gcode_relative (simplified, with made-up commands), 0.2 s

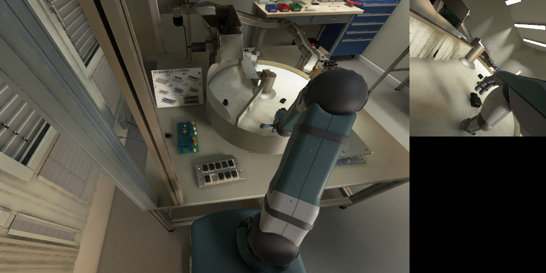R 589 -266 258, 30 -15 -94, 83 -45 33, 70, tips 15 4 124, 24 89 125, 7 89 125. Base. Camera 13 168 919, 62 -5 -78, -8 -100 0

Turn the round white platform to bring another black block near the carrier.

G91 G1 X-4.6 Y-42.6 Z-0.8 A-0.3 B0.1 C-3.6 S71.5
M100 (thumb) -0.1 -0.7 0.9
